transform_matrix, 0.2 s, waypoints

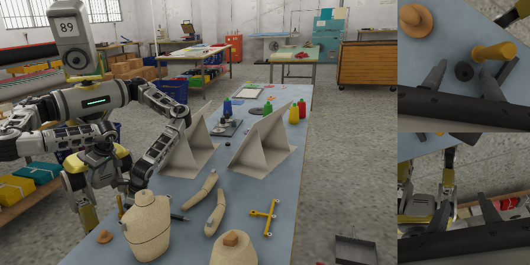R 280 -112 180, -42 -22 -88, 47 -88 0, 51. L 385 -53 24, -24 -29 -93, -76 65 0, 60. Base. Camera 1298 -393 712, -74 56 -37, 63 78 -6
right matrix: 0.779 0.469 -0.415 0.280 0.416 -0.883 -0.218 -0.112 -0.469 -0.003 -0.883 0.180; gripper: 0.051
left matrix: -0.604 -0.759 -0.242 0.385 -0.703 0.651 -0.286 -0.053 0.375 -0.003 -0.927 0.024; gripper: 0.060
base: 0.000 0.000 0.000

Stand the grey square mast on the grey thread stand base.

right matrix: 0.780 0.471 -0.412 0.280 0.415 -0.882 -0.222 -0.112 -0.468 0.002 -0.884 0.180
left matrix: -0.604 -0.759 -0.242 0.385 -0.703 0.651 -0.287 -0.053 0.375 -0.003 -0.927 0.024; gripper: 0.000
base: 0.000 0.000 0.001
